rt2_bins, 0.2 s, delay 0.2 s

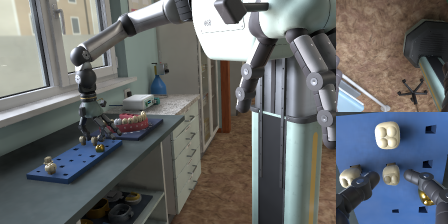R 430 -437 53, 0 0 -100, -70 71 0, 30, tips 0 -25 145, 23 103 129, 0 23 147, -23 102 129. L 354 433 312, 0 0 -100, 0 -100 0, 126, tips 0 76 145, 23 -74 147, 0 -74 147, -23 -74 147. Base. Camera 613 668 403, -41 -88 -24, -90 43 -7

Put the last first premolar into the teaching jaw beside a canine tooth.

0 128 128 128 128 128 128 194 128 128 128 128 128 128 128 128 128 128 128 128 128 128 128 128 128 128 0 128 128 128 128 128 128 128 128 128 128 128 128 128 128 128
